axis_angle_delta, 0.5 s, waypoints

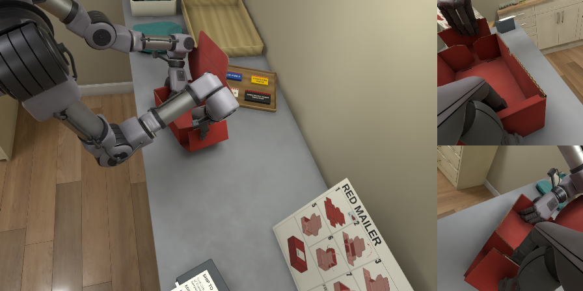R 441 -181 121, -2 -17 -99, 9 98 -17, 0, tips 14 33 124, 20 45 124, 5 46 124, -11 47 121, -29 49 110. L 463 88 20, -33 6 -94, 11 99 2, 4, tips 16 -31 125, 21 -49 125, 5 -51 123, -11 -51 118, -29 -49 109. Base. Camera 27 -720 986, 41 44 -80, 83 -55 12

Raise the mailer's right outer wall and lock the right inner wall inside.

right position: -0.1 0.5 0.1; rotation: -0.81 -0.55 0.21 0.4; thumb: 0.5 2.8 -1.1; index: -0.1 -1.4 -0.7; middle: 0.0 -0.5 -0.3; ring: 0.0 -0.2 -0.1; little: 0.0 -0.2 -0.1
left position: -0.5 0.1 -0.8; rotation: 0.40 0.90 0.16 1.3; gripper: 0.0; thumb: 0.0 -1.2 -0.4; index: -0.1 0.4 -0.2; middle: 0.0 0.2 0.0; ring: 0.0 -0.2 0.2; little: 0.0 0.1 0.0
base: 0.0 0.0 0.0
